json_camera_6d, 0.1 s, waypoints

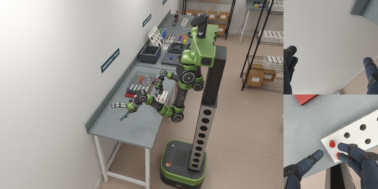R 169 3 2086, 2 79 61, 65 -47 59, 28, tips 0 -23 145, 12 22 147, -12 22 146. L -183 136 1546, -93 34 13, 35 74 58, 126, tips 0 75 145, 12 -74 147, -12 -74 147. Base. Camera 1364, -2 -79 -61
{"right": {"position": [0.169, 0.003, 2.086], "rotation": [-0.756, -0.384, 0.529, 0.654, -0.472, 0.591], "gripper": 0.028, "thumb": [0.000, -0.023, 0.145], "index": [0.012, 0.022, 0.147], "middle": [-0.012, 0.022, 0.146]}, "left": {"position": [-0.183, 0.136, 1.546], "rotation": [-0.101, -0.583, 0.806, 0.345, 0.739, 0.578], "gripper": 0.126, "thumb": [0.000, 0.075, 0.145], "index": [0.012, -0.074, 0.147], "middle": [-0.012, -0.074, 0.147]}, "base": [0.000, 0.000, 0.000]}

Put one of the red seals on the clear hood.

{"right": {"position": [0.171, 0.007, 2.090], "rotation": [-0.756, -0.384, 0.529, 0.654, -0.472, 0.591], "gripper": 0.027, "thumb": [0.000, -0.022, 0.145], "index": [0.012, 0.021, 0.147], "middle": [-0.012, 0.021, 0.147]}, "left": {"position": [-0.183, 0.135, 1.547], "rotation": [-0.101, -0.583, 0.806, 0.345, 0.739, 0.578], "gripper": 0.126, "thumb": [0.000, 0.075, 0.145], "index": [0.012, -0.074, 0.147], "middle": [-0.012, -0.074, 0.147]}, "base": [0.000, 0.000, 0.000]}
